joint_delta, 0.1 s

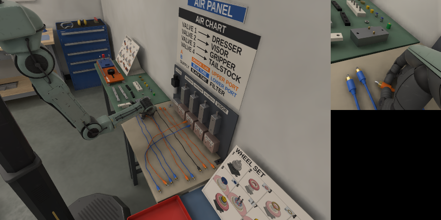R joints 11 11 85 31 -69 -24, 623 35 -2, -8 30 -95, 97 26 0, 0, tips 22 43 127, 25 69 130, 8 52 78, -13 49 71. Torso joints 744. Base. Camera -123 -789 889, 61 52 -60, 65 -76 1

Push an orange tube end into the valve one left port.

R496493527481496540500t501506497i501494497m500500498r500501497 B500500500
